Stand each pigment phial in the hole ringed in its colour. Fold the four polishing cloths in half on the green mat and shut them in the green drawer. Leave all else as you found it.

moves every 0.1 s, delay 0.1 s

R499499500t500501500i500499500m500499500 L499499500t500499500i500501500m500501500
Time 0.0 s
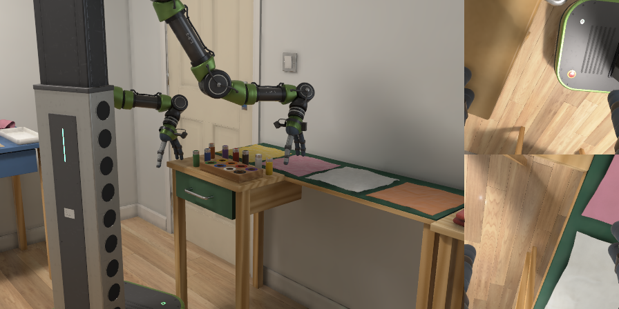C515 R554620704500600500547500588126t500425646i512574647m488574647e481551695 L431638758500600500453500412126t500575645i512426647m488426647e362560743

Rt500509500i500491500m500491500 L499499500501500499500t500491500i500509500m500509500
R499498500500499500500t500512500i500488500m500488500 L498498500501501497500t500488500i500512500m500512500
R498498500500498500500t500511500i500489500m500489500 L497498500502503495500t500489500i500511500m500511500
R498497500500496500500t500510499i500490499m500490499 L496496500503505493500t500489500i500511500m500511500
R498497501500495500500t500511500i500489500m500489500 L496495500504508492500t500489500i500511500m500511500
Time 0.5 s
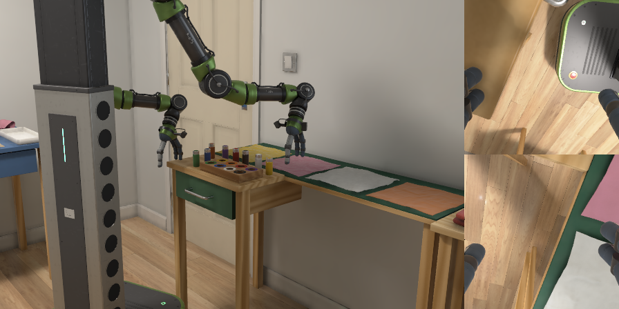C515 R554620704500600500547500588109t500436646i512562647m488562647e481551695 L431638758502600501452502412110t500564646i512437647m488437647e360560742

R498496501500493500500t500511500i500489500m500489500 L495493500505511490500t500489500i500511500m500511500
R497496502500492499500t500512500i500488500m500488500 L494491501506513490500t500489500i500511500m500511500
R497495502500490500500t500511500i500489500m500489500 L492490502507515489500t500489500i500511500m500511500
R496495503500488500500t500511500i500489500m500489500 L491489502507517490500t500489500i500511500m500511500
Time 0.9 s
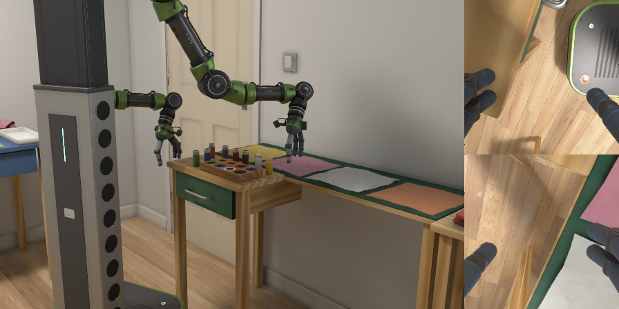C515 R554620705500600500541500591085t500448646i512550647m488550647e480552695 L430636759512599505444511418086t500552646i512449647m488449647e354561740

R496495504500486500500t500511500i500488500m500488500 L490488503508519490500t500489500i500511500m500511500
R495496505500484500500t500512500i500488500m500488500 L489487504509520491500t500489500i500512500m500512500
R495496506500483499500t500504500i500497500m500497500 L487487505509520492500t500499500i500501500m500501500
R494497506500483499500t500516497i500488498m500488498 L486486507509520494500t500489498i500508499m500508499
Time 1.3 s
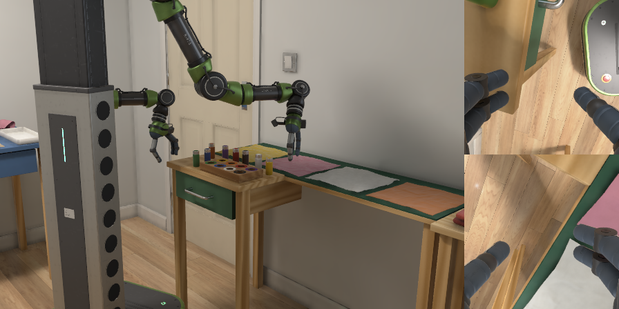C515 R553618706499600500527500596058t500462646i512537647m488537647e477553695 L428632760524597509431524432060t500539646i512462647m488462647e346562737

R493497506500482500500t500503499i500498499m500498499 L485487508509520495500t500495500i500504500m500504500
R493497506500481500500t500515497i500487498m500487498 L484487509510520496500t500489498i500509499m500509499
R493497507500481500500t500497501i500501501m500501501 L484488509510520497500t500478494i500519496m500519496
R493497506500481500500 L484489509510520498500t500494499i500505499m500505499
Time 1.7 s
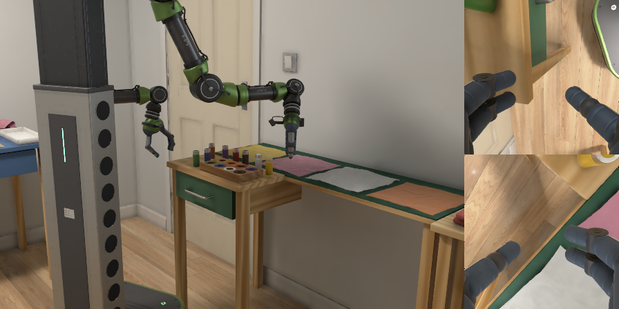C515 R552618708500600500508500600041t500471644i512530646m488530646e473555695 L424628762533594512420535451046t500531645i512468647m488468647e339563734

R493497507500481500500 L484489509509519500500t500506502i500497501m500497501
R493498506500481500500 L483490510509519501500
R493498507500481499500 L483490510509519501500t500509502
R493498506501481499500 L483491510509519502500
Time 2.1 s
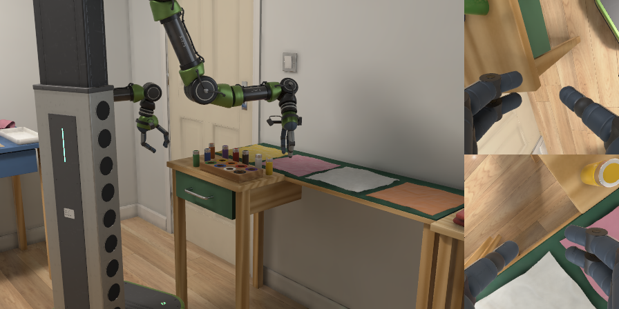C515 R550617710499600500487500599045t500469645i512531647m488531647e468557695 L419625765537592514412539473040t500529645i512472646m488472646e333562732

R492498506500481500500 L483491510508519503500
R492499506500480500500 L483491510508519504500
R493499507500480500500 L483491511508519504500
R493499507500481500500 L483491511508520505500
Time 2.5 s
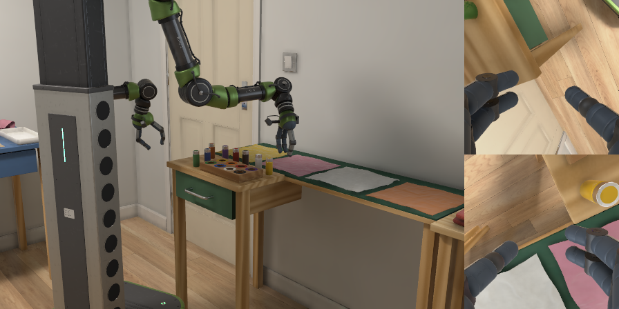C515 R548617712500600500467500594045t500468645i512531647m488531647e463558694 L414622769537592514408538496045t500532646i512470647m488470647e329562730

R493499506500481500500 L483491511507520505500
R493499506500481500500 L483491510506520506500
R493499506501481499500 L484491511506519507500
R493499507501481499500 L484491511506519507500
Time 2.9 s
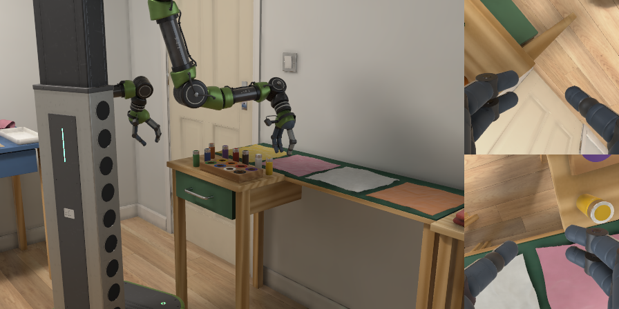C515 R546617715499600500448500585045t500468645i512531647m488531647e459560692 L409619772536592513408533519045t500532646i512470647m488470647e326561728

R493499506501481500500 L484491511506519508500
R493499506500481500500 L483491510505520508500
R492499506500481500500 L484491510505520508500
R493499507500480499500 L484490511504520508500
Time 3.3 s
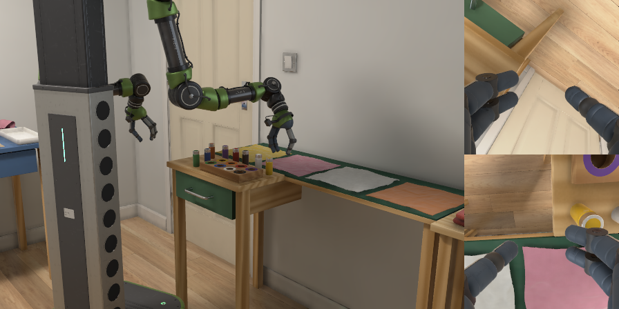C515 R544617717500600500431500572045t500468645i512531647m488531647e455561691 L404617776531594512412524540045t500532646i512470647m488470647e324561727

R493499506500480499500 L484491511504520508500
R493499506500480500500 L484490511503520509500
R493499506500481500500 L484491510502520509500
R493499506500481500500 L484491510502521509500
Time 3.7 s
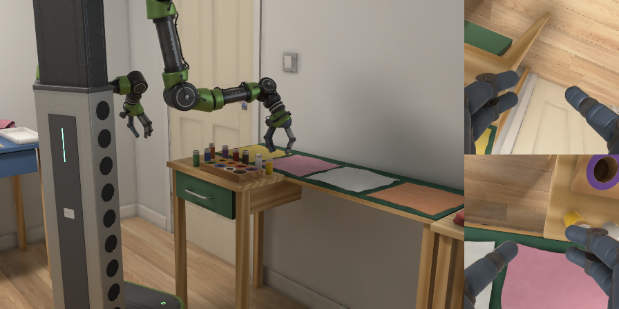C515 R542617719500600500417500556045t500468645i512531647m488531647e451561689 L399614779525596509421514560045t500532646i512470647m488470647e322560726

R493499506501481500500 L484491511502521509500
R493499506501481500500 L484491511501521509500
R493500506501481500500 L484491511501521509500
R493499506500481499500 L484491511500521509500
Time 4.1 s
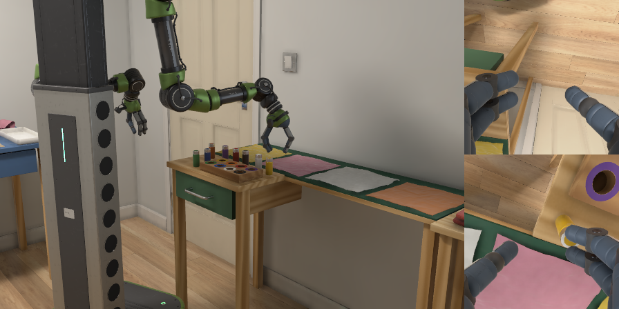C515 R540617721500600500407500537045t500468645i512531647m488531647e448562687 L394611783516598506436506576045t500532646i512470647m488470647e321560724

R493499506500481499500 L484490511500521509500
R493499506500481500500 L484491511499521509500
R493499506500481500500 L484491510499521509500
R493499506500481500500 L484491510499521508500
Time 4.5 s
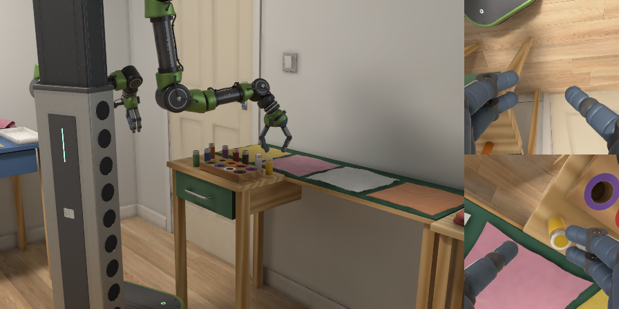C515 R538617723500600500401500517045t500468645i512531647m488531647e445562686 L390608786508600502455501589045t500532646i512470647m488470647e321560722

R493499506501481500500 L485491510499521506500
R494499505501483500500 L485491509499521504500
R494499505501486500500 L486491509500521502500
R494499505500491500500 L486492508500520501500
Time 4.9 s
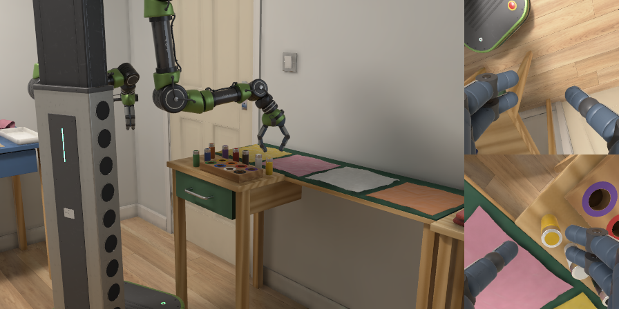C515 R536617725500600500400500497045t500468645i512531647m488531647e442562685 L385606789500600500476500597045t500532646i512470647m488470647e321559719

R495499504500495500500 L487493507501519500500
R495500504 L489494506500518500500
R496500503 L490495506500516500500
R496500503 L492495505500514500500
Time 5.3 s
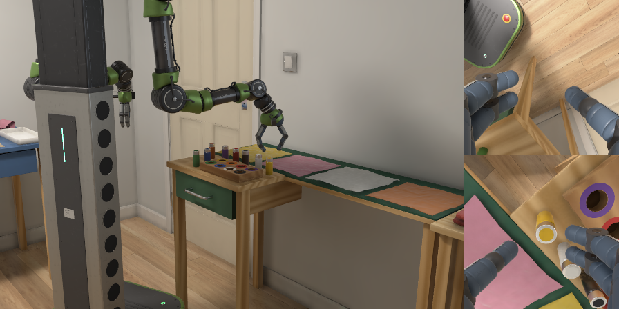C515 R535617727500600500401500489045t500468645i512531647m488531647e441562684 L381603792500600500498500600045t500532646i512470647m488470647e320558715

R497499502 L493496504501511500500
L495497502501508499500
R498499500 L496498501500506499500
L497499500
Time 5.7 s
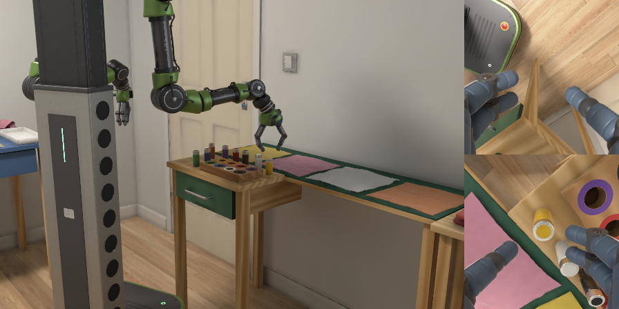C515 R534617728500600500401500489045t500468645i512531647m488531647e441563684 L379602794499600500511500599045t500532646i512470647m488470647e320558712

L498499500500502500500
R499499500
hold
hold
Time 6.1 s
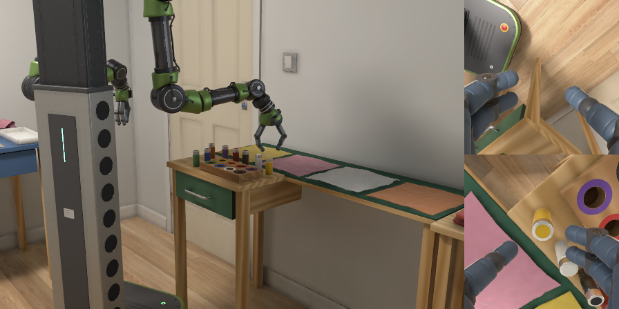C515 R534617728500600500401500489045t500468645i512531647m488531647e441563684 L378602794500600500515500599045t500532646i512470647m488470647e321557711

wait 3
R499499499 L498500499
hold
hold
L499499499
R499499499
hold
hold
R499502499i500499500m500499500
R499505499t500504499i500496499m500496499
R499511500t500502500i500498500m500498500
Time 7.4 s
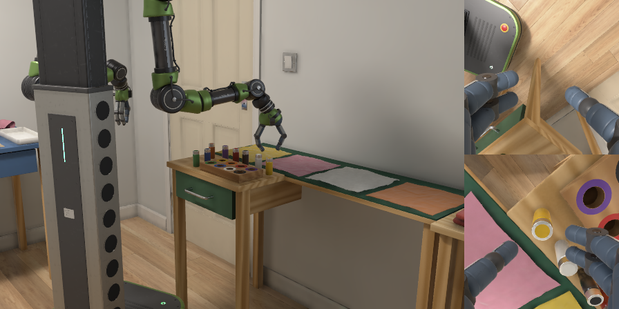C515 R534617728500600500401500489045t500468645i512531647m488531647e441563684 L378602794500600500515500599045t500532646i512470647m488470647e320557711

R499514500t500505499i500496499m500496499
R500517500500499499500t500500501i500501500m500501500
R500517500i500501500m500501500
R500518500
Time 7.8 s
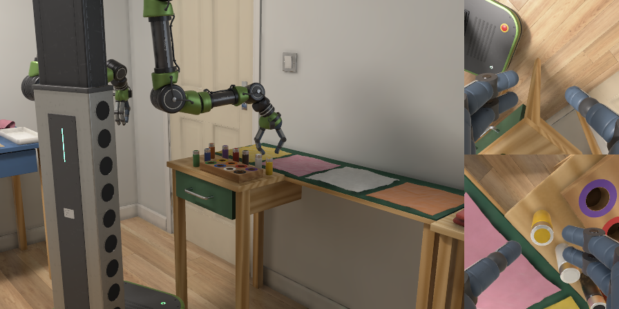C515 R534621728500600500401500488038t500472645i512528646m488528646e441563684 L378602794500600500515500599045t500532646i512470647m488470647e320557711

R499518500t500499500
R499515500
R500512499
R500507499
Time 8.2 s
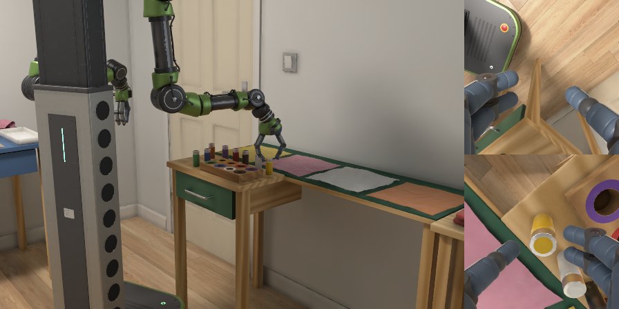C515 R534627728500600500401500488041t500470646i512529646m488529646e441563684 L378602794500600500515500599045t500532646i512470647m488470647e320557711

hold
hold
Rt500504500i500496500m500496500
Rt500505500
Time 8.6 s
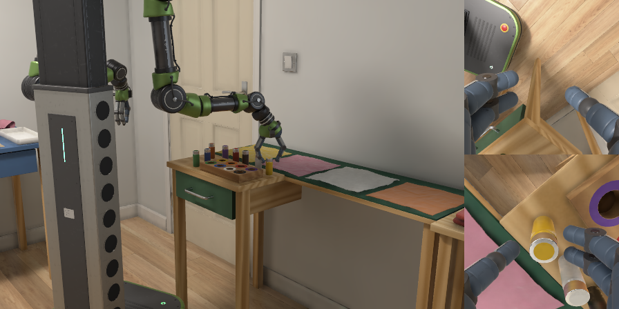C515 R534628728500600500401500488042t500470645i512529646m488529646e441563684 L378602794500600500515500599045t500532646i512470647m488470647e320557711

Rt500505500i500496500m500496500
Rt500505500i500496500m500496500
Rt500505500i500496500m500496500
Rt500505500i500496500m500496500
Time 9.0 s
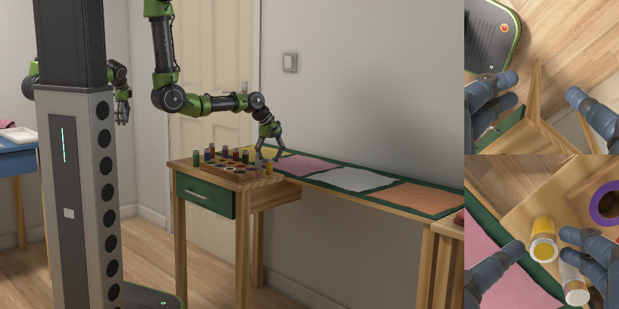C515 R534628728500600500401500488031t500476645i512524646m488524646e441563684 L378602794500600500515500599045t500532646i512470647m488470647e320557711

Rt500505500i500496500m500496500
Rt500505500i500496500m500496500
Rt500505500i500496500m500496500
Rt500505500i500496500m500496500
